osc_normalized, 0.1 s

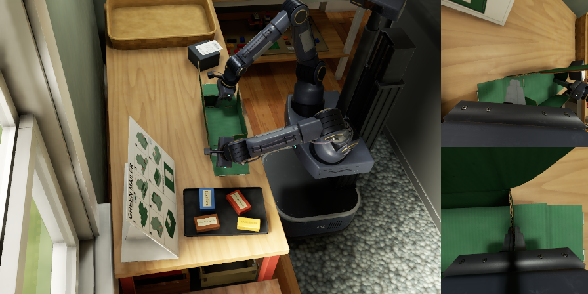R 510 -118 757, 33 0 -95, -2 -100 0, 2. L 580 205 815, 22 -62 -75, -20 -78 59, 0. Base. Camera 858 1285 2152, -17 -63 -76, -98 19 6

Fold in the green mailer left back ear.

[0.000, 0.000, 0.000, 0.000, 0.000, 0.000, 1.00, 0.101, -0.014, -0.046, -0.017, 0.023, 0.048, 0.99, 0.000, 0.000, 0.000]
